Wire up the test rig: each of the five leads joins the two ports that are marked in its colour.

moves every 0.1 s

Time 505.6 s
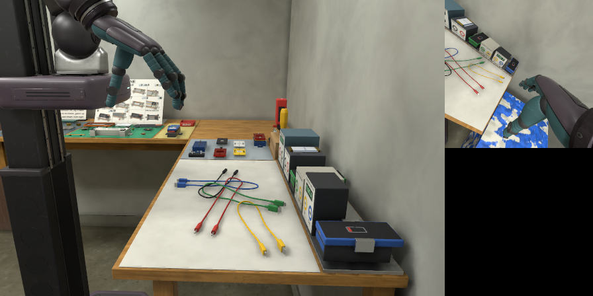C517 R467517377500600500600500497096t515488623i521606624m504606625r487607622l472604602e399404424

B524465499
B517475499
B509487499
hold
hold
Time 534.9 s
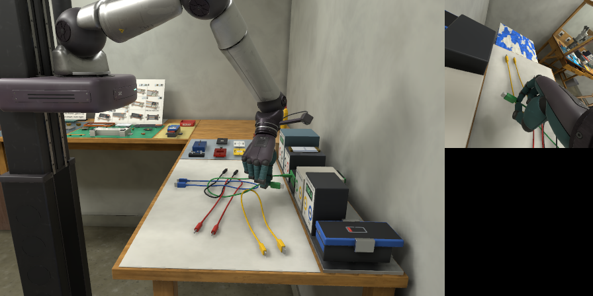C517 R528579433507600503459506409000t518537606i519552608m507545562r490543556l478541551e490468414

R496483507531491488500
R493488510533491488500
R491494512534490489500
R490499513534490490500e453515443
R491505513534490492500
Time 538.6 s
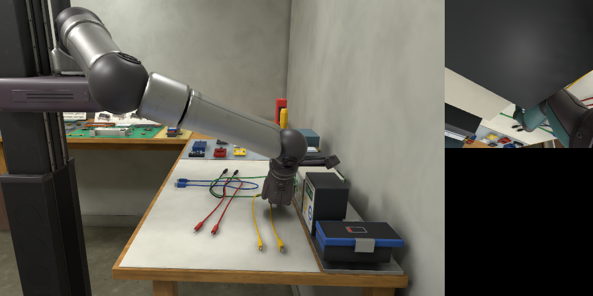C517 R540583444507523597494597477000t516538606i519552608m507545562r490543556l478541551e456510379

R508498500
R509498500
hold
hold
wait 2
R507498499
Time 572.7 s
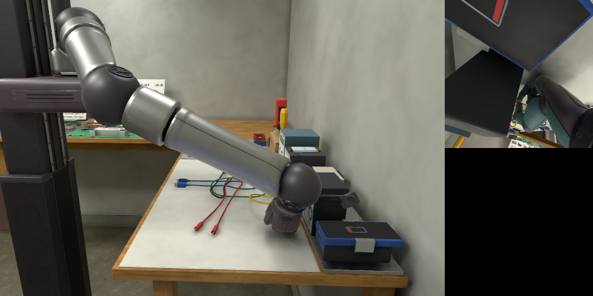C517 R539583417511505599492600496000t516537606i519552608m507545563r490542556l478541551e453515379

hold
R504498501
R506499501
R508499501
R509498500e512494505
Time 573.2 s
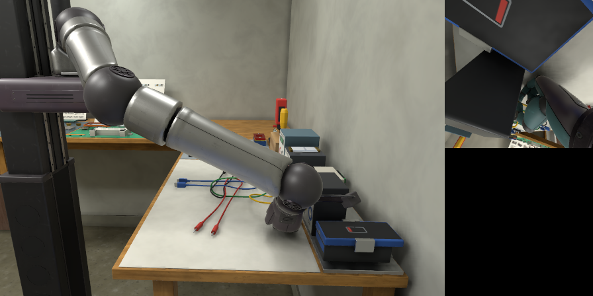C517 R540583417511505599492600496000t515537606i519552608m507545563r490542556l478541551e454515379

R508498500
R507498499499500500500
hold
R503498500t503509496i502489493r500501500
hold
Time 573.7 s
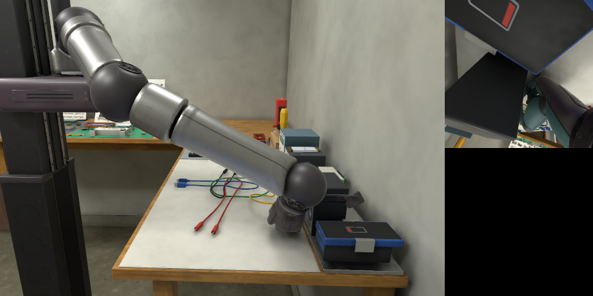C517 R541583417511506599491600495000t516538606i519553609m507545563r490543556l478541551e456514380

hold
R504498500
R503498500
R500499500
R498499500t502508496i501490493
Rt501503498i500496496m500499504r500498504l500500502
Rt501497500i499505498m499499508r500496505l501498507
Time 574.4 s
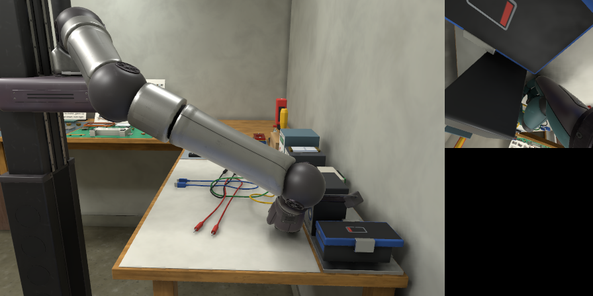C517 R541583417511506599491600495000t517538606i519553609m507545564r490542557l478541552e455513379

Rt501495500i499508499m499499506r500499505l500499505
Rt501495501i499508500m500500504r500500503l500499503
Ri498508501m500500502r500500502l500500502
R498501500t500499500i498507501m500500502r500500502
Ri498507501m500500502r500500502
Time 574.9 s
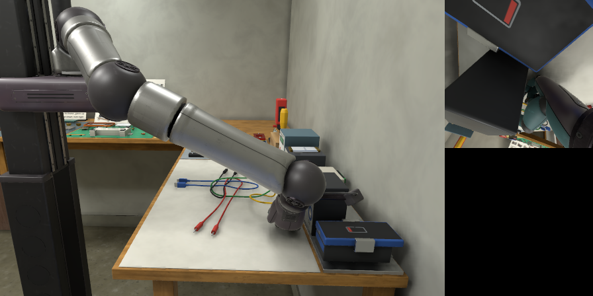C517 R541582418511506599492600495003t518533607i519558607m506544571r490540563l478540558e455513379

Rm500500502r500500502l500500501
R497501499i499507501m500500502r500500502
hold
R497500499l501499501
R497500498i498506501
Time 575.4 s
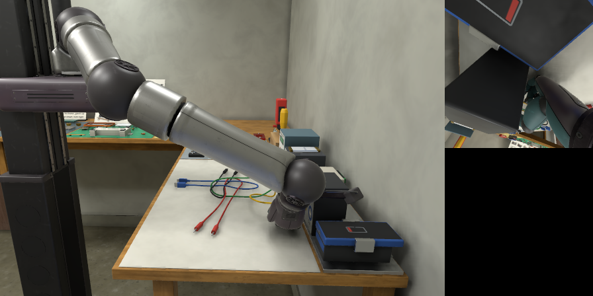C517 R541582418511506599492600495005t517533606i518562607m506544574r490540566l479539560e455513379

Ri498506501
Ri499505501
Ri499504501
Ri499503501
Ri499502501
R498501497
R497499490
R495495481
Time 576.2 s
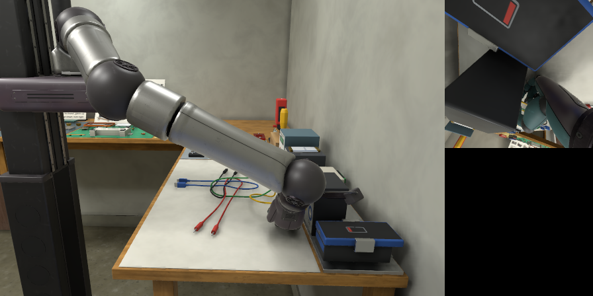C517 R541582417511506599492600495006t518533606i518563608m506544574r490540566l479539560e455513379

R488487476497501501500i499501500
R479478479494502502500i500499499
R470471493489503504500i500497499
R464468508485504505500
R464474528481505507500i500498500
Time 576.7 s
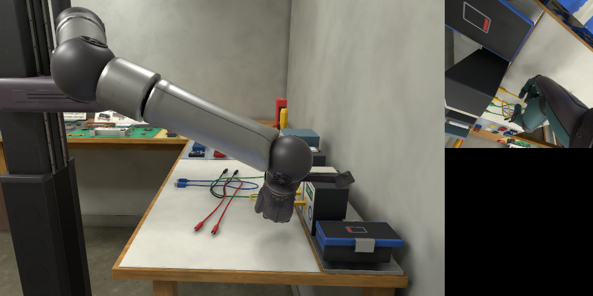C517 R532573410514518597488598484005t518533606i518563608m506544574r490540566l479539560e444502370

R467482543478505507500
R471489554476506508500
R475494557474506508500
R477496557472506509500
R480498557471506509500e561429543
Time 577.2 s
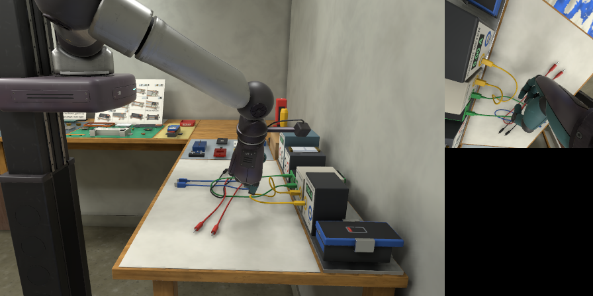C517 R520570431517553583474584452005t518533606i518562608m506544574r490540566l479539560e447474370

R481499556470506509500
R482499555470506508500
R482499554470505508500
R482498554470505507500
R482499555470505507500
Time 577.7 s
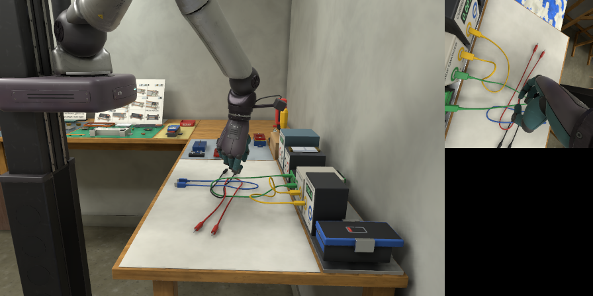C517 R513571453514585550460551424005t518533606i518562608m506544574r490540566l479539560e476452399

R482499556470504507500
R482501557471503507500
R483503557473502507500
R485509553476501506500
R489516547480501506500
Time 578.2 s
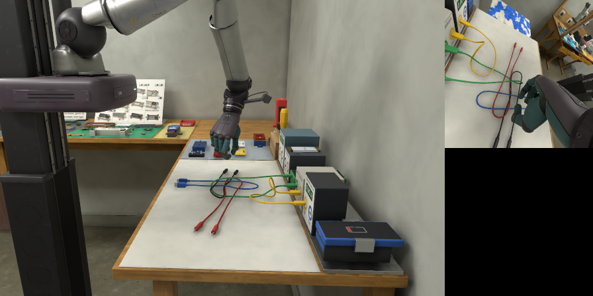C517 R505573476506599510453511412005t518533606i518562608m506544574r490540566l479539560e494456438

R497525533484501505500
R504531518487500504500
R508533504490500503500
R510530497493500502500
R509525495
